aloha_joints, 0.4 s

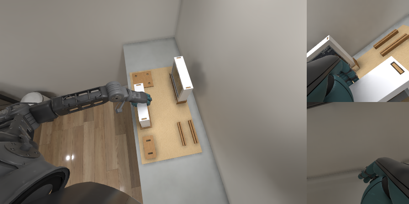R joints 100 3 0 118 0 -71 1, 303 -250 1199, 93 -5 36, -36 0 93, 96, tips 15 -12 123, 21 106 124, 4 106 125, -13 107 122. L joints 1 56 -31 118 53 -47 -14, 408 217 198, 3 2 -100, -63 77 0, 55, tips 15 -13 124, 21 -83 126, 4 -83 125, -13 -83 121. Torso joints 706. Base. Head 29 68. Camera 209 27 914, 32 18 -93, 48 -88 0
[0.012, 0.978, -0.544, 2.051, 0.918, -0.819, -0.250, 0.57, 0.015, -0.013, 0.124, 0.021, -0.083, 0.126, 0.004, -0.083, 0.125, -0.013, -0.083, 0.121, 1.752, 0.050, -0.003, 2.062, -0.006, -1.231, 0.011, 1.00, 0.015, -0.012, 0.123, 0.021, 0.106, 0.124, 0.004, 0.106, 0.125, -0.013, 0.107, 0.122, 0.706, 0.000, 0.000, 0.000, 0.504, 1.195]

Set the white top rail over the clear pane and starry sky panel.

[0.012, 0.978, -0.544, 2.051, 0.917, -0.819, -0.249, 0.77, 0.015, -0.003, 0.124, 0.021, -0.090, 0.126, 0.004, -0.091, 0.125, -0.013, -0.091, 0.121, 1.753, 0.050, -0.004, 2.062, -0.006, -1.231, 0.011, 1.00, 0.015, -0.012, 0.123, 0.021, 0.106, 0.124, 0.004, 0.106, 0.125, -0.013, 0.107, 0.122, 0.706, 0.000, 0.000, 0.000, 0.504, 1.195]
